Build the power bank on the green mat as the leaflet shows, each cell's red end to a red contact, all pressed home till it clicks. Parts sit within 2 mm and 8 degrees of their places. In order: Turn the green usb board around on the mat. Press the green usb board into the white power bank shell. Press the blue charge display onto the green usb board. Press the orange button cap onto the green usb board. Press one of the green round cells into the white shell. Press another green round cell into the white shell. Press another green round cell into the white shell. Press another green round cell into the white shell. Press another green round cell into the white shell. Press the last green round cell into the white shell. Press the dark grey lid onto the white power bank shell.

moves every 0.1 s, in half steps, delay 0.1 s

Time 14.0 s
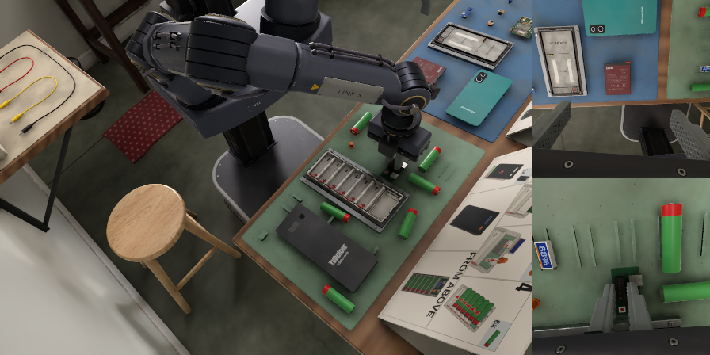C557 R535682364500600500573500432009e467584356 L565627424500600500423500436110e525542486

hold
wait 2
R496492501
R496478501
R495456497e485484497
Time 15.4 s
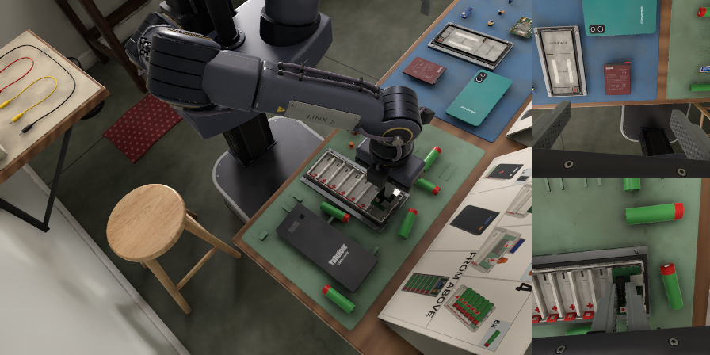C557 R526672342500600501573500432009e455582349 L565627424500600500423500436110e525542486

R497510497
hold
hold
hold
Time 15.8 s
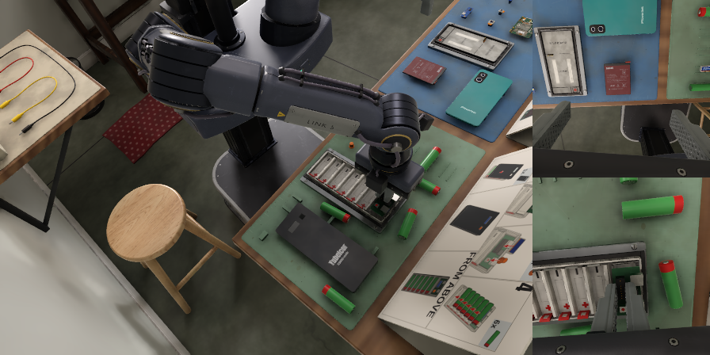C557 R526674341500600500573500432009e455583349 L565627424500600500423500436110e525542486

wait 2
R498506502500498498500
R498514502502496498500
R498514502
R500510500
R498506498
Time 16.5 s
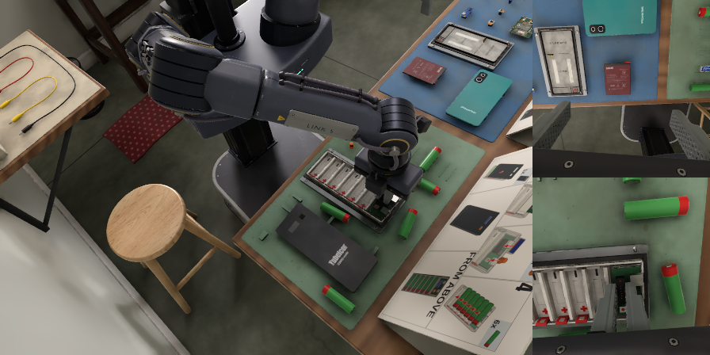C557 R526677341501600501574500433009e455584348 L565627424500600500423500436110e525542486

hold
R495504497
R493502495
R493504495
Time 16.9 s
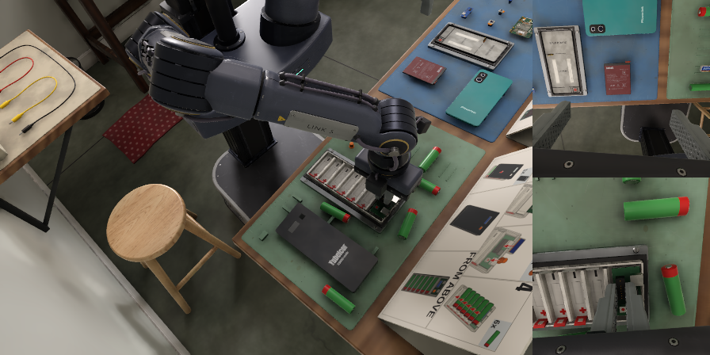C557 R526677341501600501574500433009e455584348 L565627424500600500423500436110e525542486

hold
R498500498
R498502500
hold
R498504502
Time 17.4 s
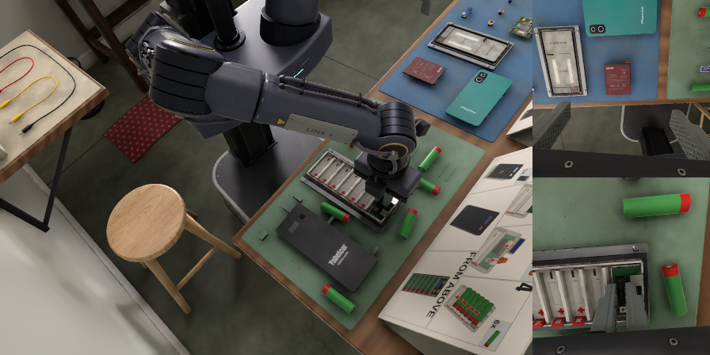C557 R526678340501600501574500433009e455585348 L565627424500600500423500436110e525542486

hold
hold
R498510502
R498516502
R498518502
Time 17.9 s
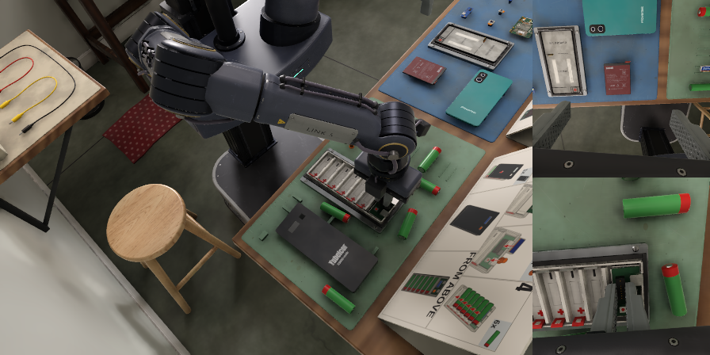C557 R526678340501600501574500433009e455585348 L565627424500600500423500436110e525542486

R498520502
R498518500
hold
R498508500
R498500502
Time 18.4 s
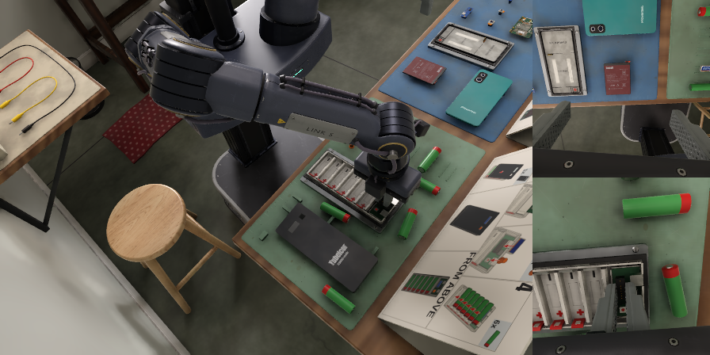C557 R526679340501600500574499433009e455585348 L565627424500600500423500436110e525542486

R498498502
hold
hold
hold
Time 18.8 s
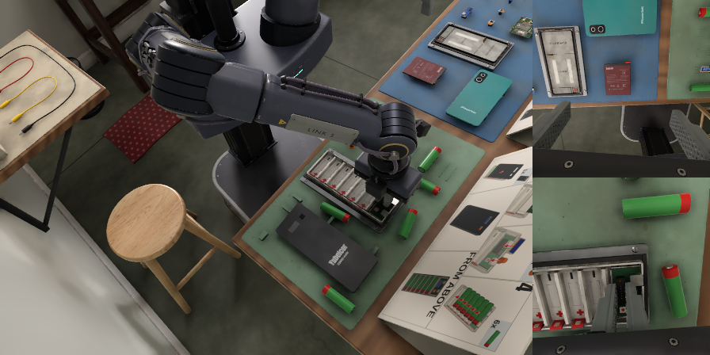C557 R526678340501600501574500433009e455585348 L565627424500600500423500436110e525542486

R498500502500500500510
R498500500500500500508
hold
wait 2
R498500500
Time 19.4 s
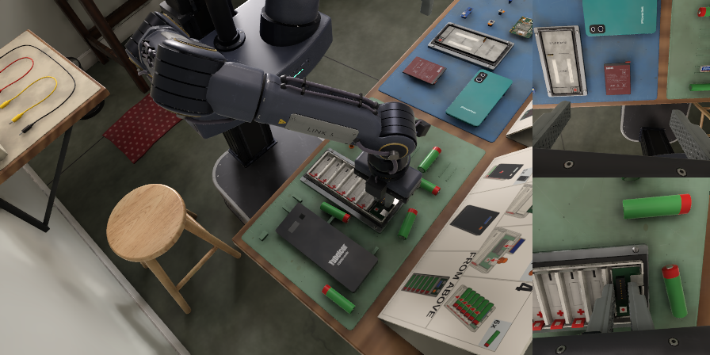C557 R526678341501600501574500433017e455585348 L565627424500600500423500436110e525542486

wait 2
R498490500
R498478502500500500512
R499470515
R501470531
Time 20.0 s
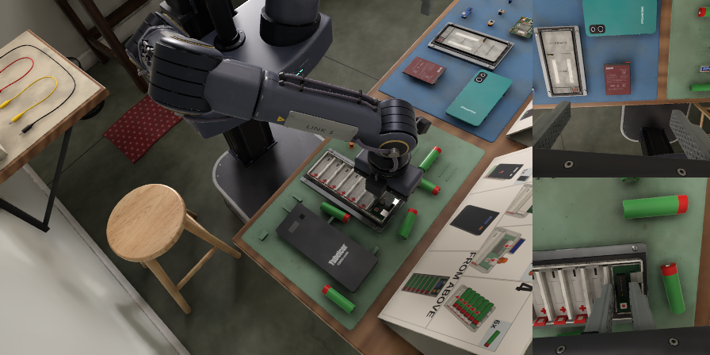C557 R526676341501600501574500433017e455584348 L565627424500600500423500436110e525542486

R502482565
R506492599
R508498619498502500500
R507498625e535482537
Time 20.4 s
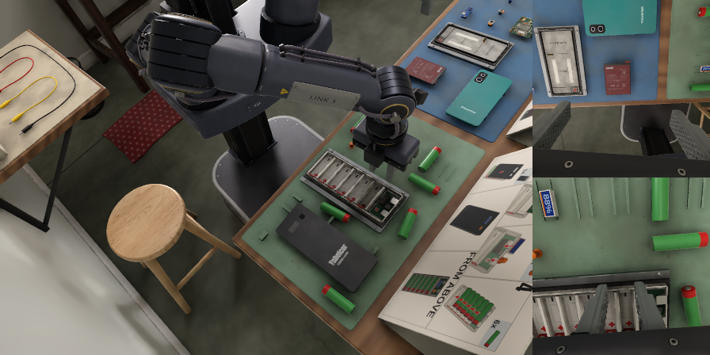C557 R527673357501600501574500433029e456578352 L565627424500600500423500436110e525542486

R507500623
R506500611500500502500
R503500579
R500502545
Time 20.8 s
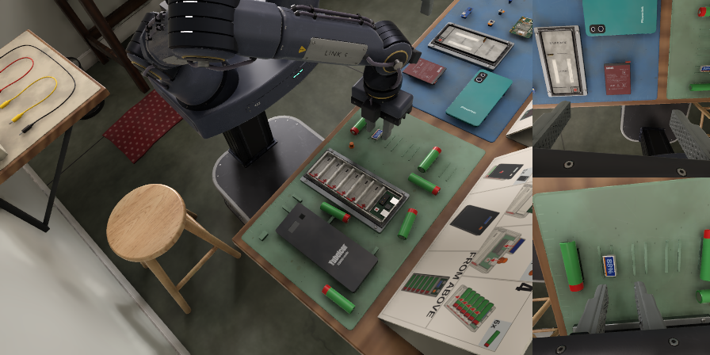C557 R529673382500600500574500432029e463574361 L565627424500600500423500436110e525542486

R498506519
R499506506
hold
hold
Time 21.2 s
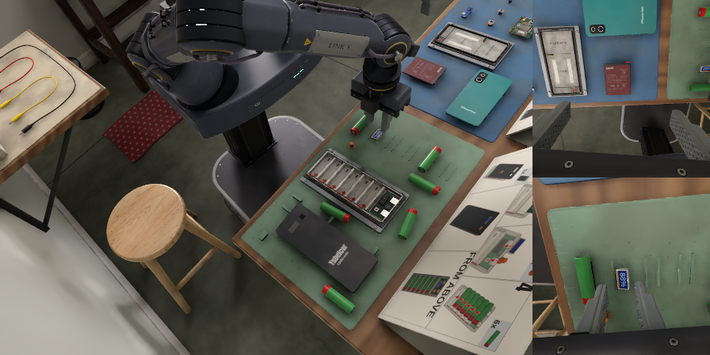C557 R529674385500600500574500432029e466574363 L565627424500600500423500436110e525542486

hold
R498498498500490498513
R498498498497476497500
R498500498493448495500
R498500500488422492500
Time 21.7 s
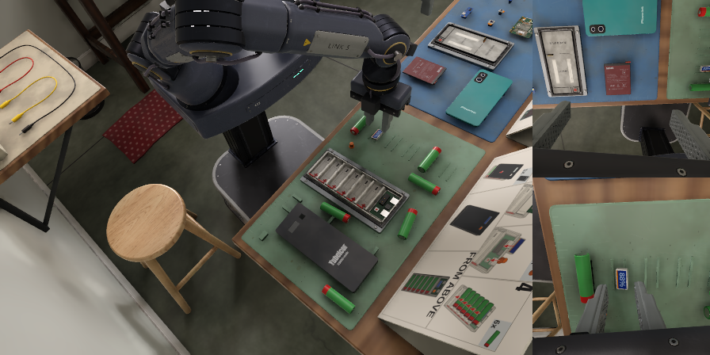C557 R529674385501600499579499438029e465574363 L565627424500600500423500436110e525542486

R498498500486408493500
R498498498482402494500
R500498498479400497500e494504489
R500496500477400499500
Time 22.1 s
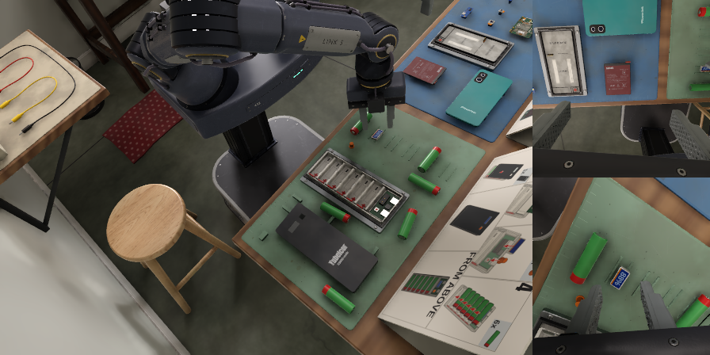C557 R529674385509599492600491499042e464574362 L565627424500600500423500436110e525542486

R498498498476408501500
R498498498476416501500
R498500500484444501500
R498504500492470502500
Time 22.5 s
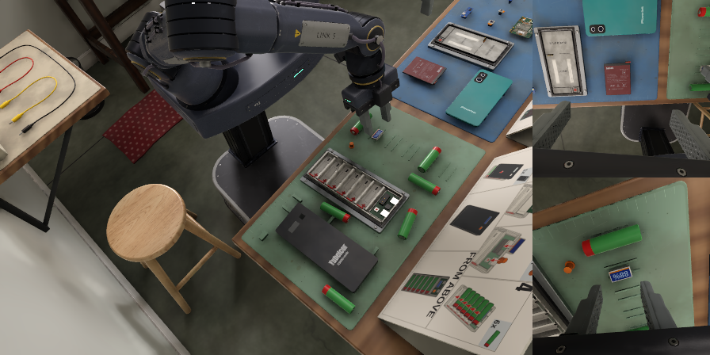C557 R529674385517597483577497564042e463574361 L565627424500600500423500436110e525542486

R498522500
R498538500
R500538500
R498530500500500498474e513522495
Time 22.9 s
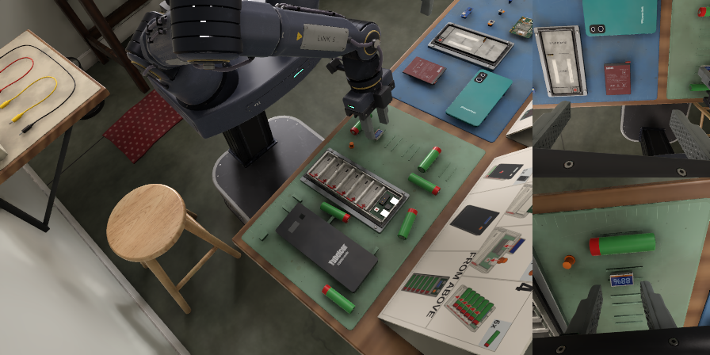C557 R529678385519597482568500574042e465576361 L565627424500600500423500436110e525542486

R498516500
R496504501500500500500
R498498500
hold
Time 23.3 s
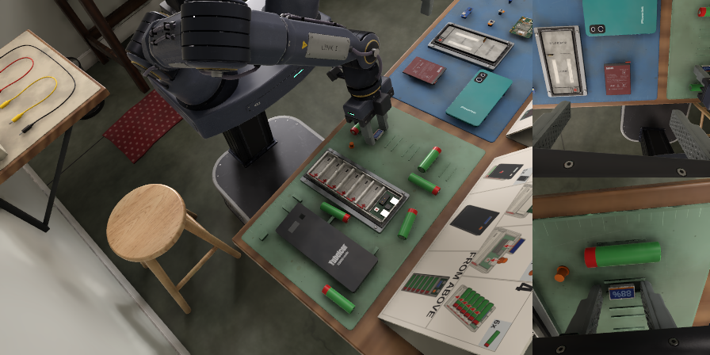C557 R529683385519597482568500574042e466578360 L565627424500600500423500436110e525542486

hold
hold
hold
R498484500
R498470498
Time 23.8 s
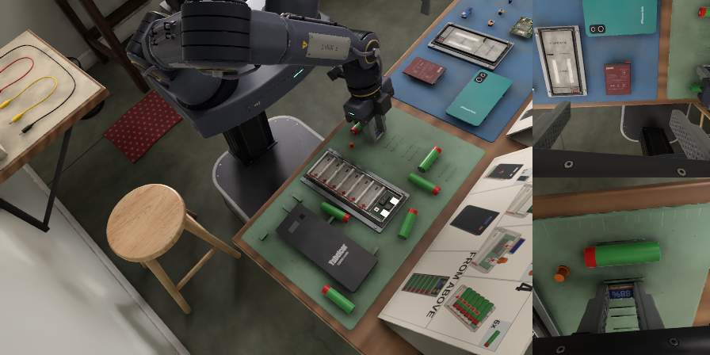C557 R529683385519597482568500574027e466578360 L565627424500600500423500436110e525542486

R496456493
R496454480503500503500
R494468446508500507500
R492488408511500512500
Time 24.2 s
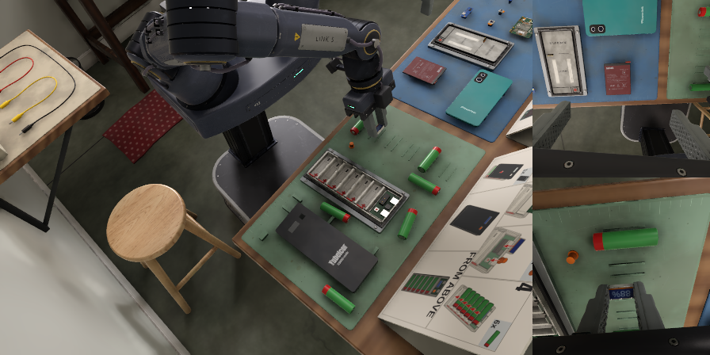C557 R529675383518597483568500574027e462574359 L565627424500600500423500436110e525542486

R491498383514500515500
R489500377516500515500
R488500380513500513500e474550455
R490500388513500513500
